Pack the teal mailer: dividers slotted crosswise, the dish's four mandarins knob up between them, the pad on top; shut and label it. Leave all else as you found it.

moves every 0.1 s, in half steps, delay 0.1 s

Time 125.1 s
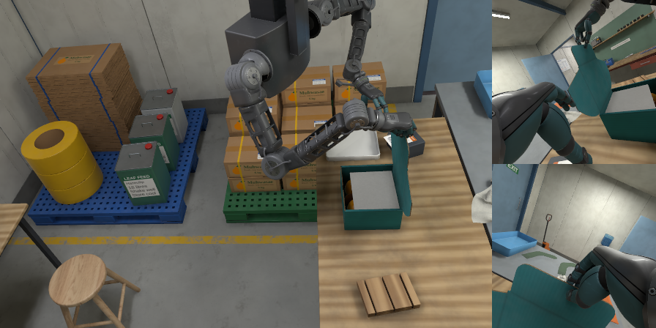C544 R596750520540590517592461491000t515538624i524552625m507551625r490541558e490774526 L591791595513585449452550572088t515505624i523402626m506402626r490460566e598728718

R450514503498500466500
R457520503496498464500t501513496r500501499
R463526505496498464500
R469536503496500464500
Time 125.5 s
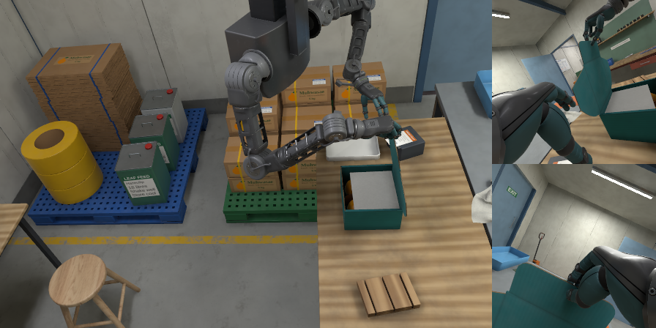C544 R587751521561578516579439493000t516539624i525553626m507552625r490543556e472781535 L591791595513585449452550572088t515505624i523402626m506402626r490460566e598728718

R474546504496500464500
R480554506496498464500t500509497i496489496m499491496
R486560504498498466500t500509497i497490496m499491496e432496531
R493562504498500466500e455498533
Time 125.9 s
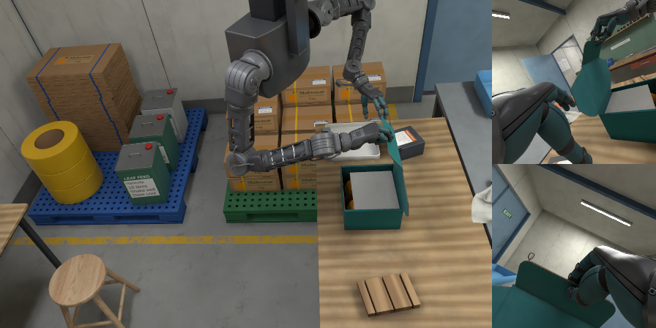C544 R582756521579560514561421496000t516542623i524555626m507554626r490543556e455783544 L591791595513585449452550572088t515505624i523402626m506402626r490460566e598728718

R499556503499500465500
R503554501499500465500t501512495i498493497e515514569
R506550501498500463500e539516577
R510548501497500462500e553514568
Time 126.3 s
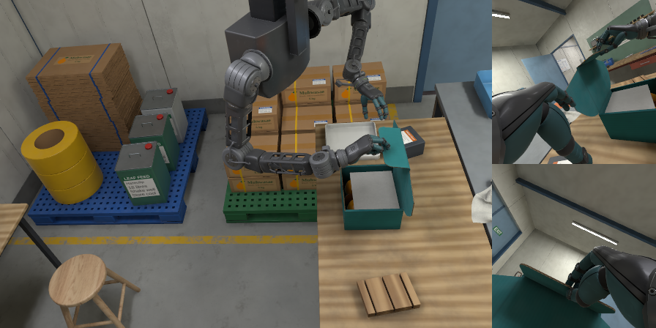C544 R582765521591539513539408496000t516539624i524553625m507554626r490543556e451784554 L591791595513585449452550572088t515505624i523402626m506402626r490460566e598728718

R514544500497500462500t502514495i498495499m499492497e560510550
R519544500498500463500e561506530
R518542498498500466500e555502512
R512530500498500478500e537500503
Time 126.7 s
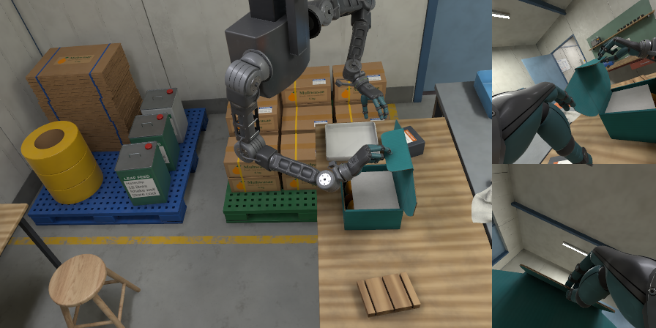C544 R585772521598513512513401499000t516539624i524553626m507555626r490543556e462786565 L591791595513585449452550572088t515505624i523402626m506402626r490460566e598728718

Re513500499
hold
hold
R490490499502500518500t501510496i499496498m499493496e453498475 L504492495505512492500t500494500i500504500m500505500
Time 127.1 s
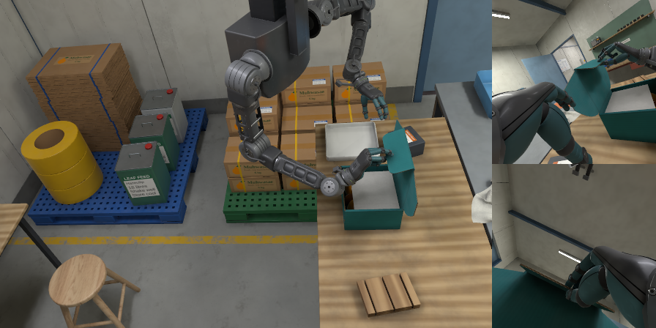C544 R586774521599505512506400500001t516539624i524554626m507555627r490543556e467786565 L591791595513585449452550572088t515505624i523402626m506402626r490460566e598728718

R479474501502500534500t500504499i500499500m500497499e412492447 L508484490508524483500t500488500i500510500m500511500
R475464502503500543500t500499500i500501500m500501500e396482421 L509482485509532480500t500489500i500510500m500512500
R481458503503500543500t500497500i500503500m500504500 L509482485509532480500t500490500i500509500m500512500
R489454502503498538500t500495500i500505500m500505500 L513482487509530480500t500490500i500509500m500512500
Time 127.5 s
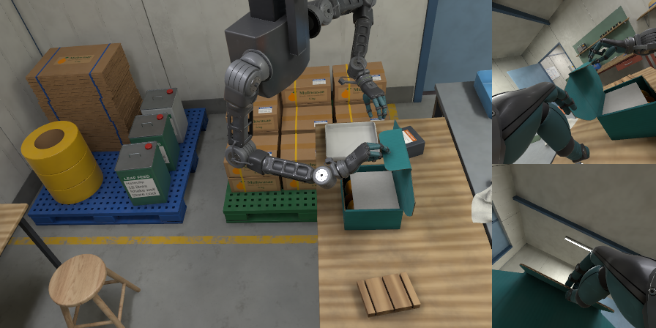C544 R582769521596527512527404498003t516537624i524555626m507556626r490543556e454785557 L592788593514586452470550581065t515493625i523412626m506414626r490460566e599725718

R494452502504498536500t500484500i500520500m500514499r500498504 L511484488510528482500t500490500i500509500m500512500
R481446496502500529500t500488500i499518498m499514499r500497506 L511484488510528482500t500491500i500510500m500511500
R461440487502500522500i499511498m499509499r500498508 L510482486509530480500t500491500i500511500m500506500
R459448476505492518500t499498500i500500499m499502500 L509482487511532479500t500497500i500507500m500504500
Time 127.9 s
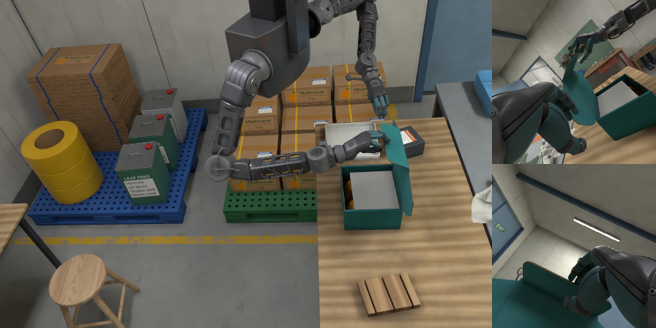C544 R578760521587548513549413496032t516524624i524573625m507570625r490540561e438771526 L595784591516587454495547588040t515482625i523425626m506428626r490460566e600721718

R473464465511482517500r500500504 L510482486511532479500t500496500i500504500
R488478451516474518500 L513480487511532479500t500498499i500503499m500502499
R494486442517470520500i500499500 L513482487511532479500t500497500i500501500m500500499
R502492435517474520500 L510482486511532479500
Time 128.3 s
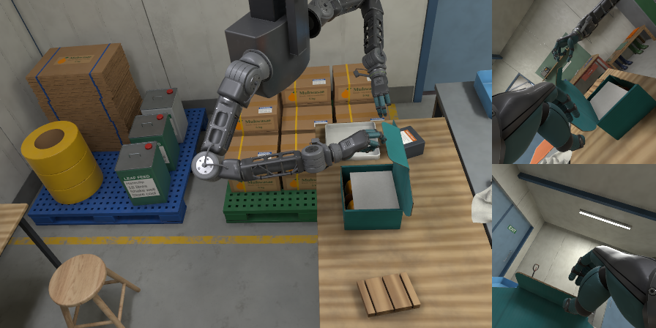C544 R572754513577557528560420496033t515523624i524571625m506571625r490540566e432752508 L597781588519588457521539589031t515477624i523431625m506431625r490460566e603718715

R510498430518480522500 L509482485511532479500i500499500m500499500
R517506430520490525500 L511482488511532479500
R521510428521500529500 L510482486511532479500
R524514426520506532500 L510482486511532479500
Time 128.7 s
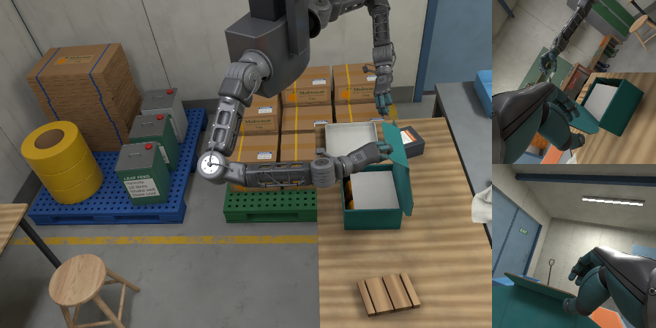C544 R574754500563563545573432494033t515523624i524571625m506571625r490540566e439746499 L599777586523588458546528584030t515476625i523431626m506430625r490460566e608713711

R526518422520508532500 L509482487511532479500
R532522423520508532500 L511480488511532479500
R533524429520510532500 L510480486511532479500
R534526434520516528500 L510482486509532480500e520484471
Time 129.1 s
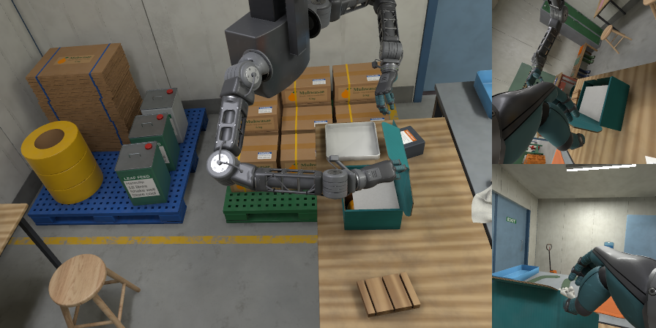C544 R579758485551568553585452481033t515523624i524571625m506571625r490540566e448741493 L601773583527587459567514573030t515476625i523430626m506430625r490460566e612710706

R533528439517526520500 L510482486510532482500
R534532445515532516500 L511482488512532481500
R536534452512534516500 L509482487511532479500
R537532453512534516500 L506488491507524484500
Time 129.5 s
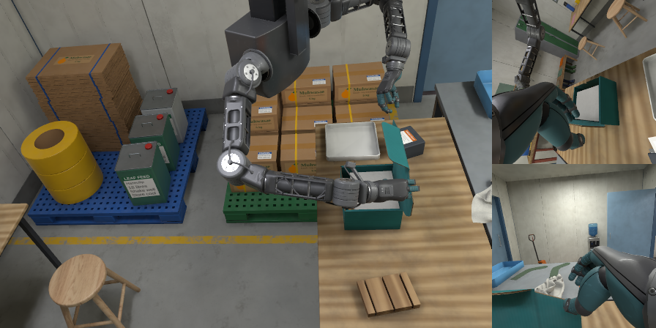C544 R586764472550569552586468460033t515523624i524571625m506571625r490540566e457739490 L604769580529586459582499557030t515476625i523430626m506430625r490460566e616707699

R536532456512534516500e530482488 L504494495
R525524468509524511500e522484491
R511510484503512505500
hold
